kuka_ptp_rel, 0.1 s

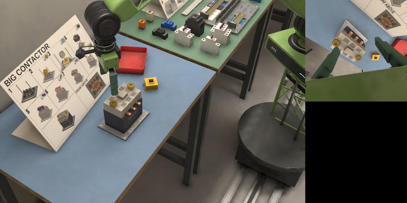R joints -1 44 77 0 59 1, 988 25 177, 0 0 -100, 0 -100 0, 104. Torso joints 629. Base. Camera 1234 934 1024, -29 -64 -71, -91 40 1

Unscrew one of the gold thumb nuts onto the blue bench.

PTP_REL {A1 -0.02, A2 0.08, A3 -0.09, A4 -0.02, A5 0.05, A6 0.02}
SET_base({forward 2.5, left 1.5, turn_left -1.38})
